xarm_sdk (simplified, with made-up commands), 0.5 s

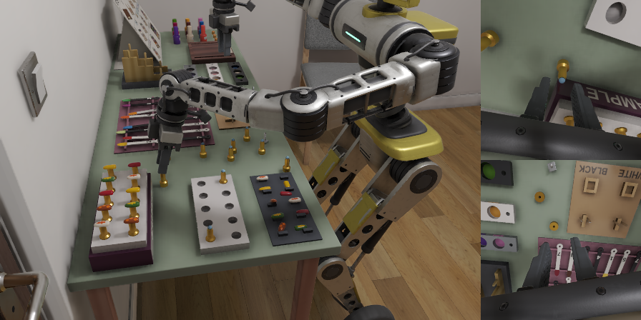R 360 -350 182, 1 0 -100, -26 97 0, 27. L 609 68 65, 26 0 -97, 0 100 0, 30. Base. Camera 627 886 636, -21 -79 -57, -97 25 1
right.set_servo_cartesian([360.4, -349.5, 182.2, -179.8, 0.4, -165.0])
right.set_gripper_position(212)
left.set_servo_cartesian([609.4, 68.1, 65.2, 179.9, 14.8, 179.8])
left.set_gripper_position(231)
base.move(0.0, 0.0, 0.0)

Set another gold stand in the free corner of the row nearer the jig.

right.set_servo_cartesian([360.2, -349.7, 182.3, -179.8, 0.4, -165.0])
left.set_servo_cartesian([609.4, 69.2, 31.6, 179.9, 14.8, 179.8])
base.move(-0.2, 0.0, 0.0)
